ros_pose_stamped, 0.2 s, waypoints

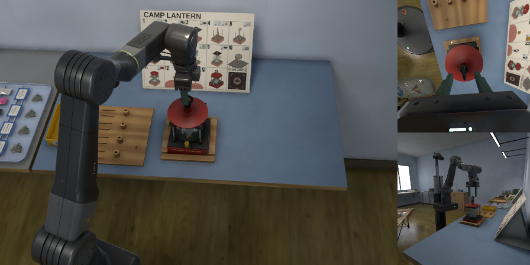R 646 -66 1027, 0 0 -100, 96 27 0, 52. Camera -192 -496 2067, 55 26 -80, 39 -92 -3
pose: {position: {x: 0.6457, y: -0.0655, z: 1.0266}, orientation: {x: 0.605, y: 0.796, z: -0.001, w: 0.000}}
gripper: {position: 0.0520}

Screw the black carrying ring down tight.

pose: {position: {x: 0.6271, y: -0.0715, z: 1.0709}, orientation: {x: 0.605, y: 0.796, z: -0.001, w: 0.000}}
gripper: {position: 0.0526}
